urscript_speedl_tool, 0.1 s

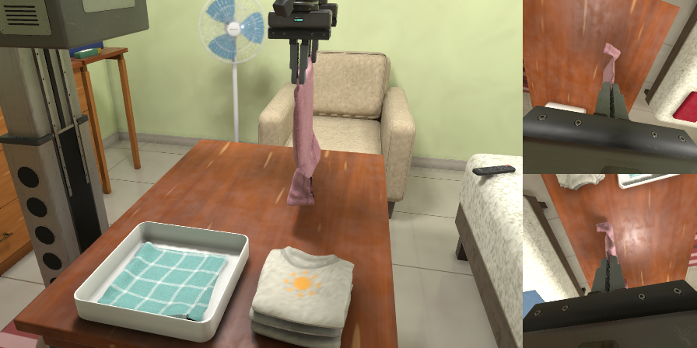R 71 175 789, 0 100 1, -98 0 22, 3. L 120 176 1011, 0 100 0, 98 0 -21, 3. Camera 510, 0 44 90, 100 0 0

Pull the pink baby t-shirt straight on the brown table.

speedl(in_tool([0.001, -0.001, -0.006, 0.00, 0.00, 0.00]), a=5) # right
rq_move(252) # right
speedl(in_tool([-0.002, 0.000, -0.003, 0.05, -0.04, -0.01]), a=5) # left
rq_move(254) # left
